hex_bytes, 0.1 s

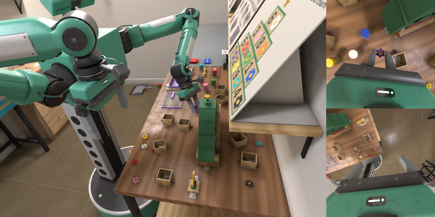R -174 297 387, 0 100 0, -42 0 -91, 110. L 78 621 805, 29 90 -31, -73 0 -68, 27. Base. Camera 697, -9 59 80, 99 14 0

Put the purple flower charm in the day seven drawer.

8008008008008008000007A26BD7CC7EA7FF81EFFF800800800
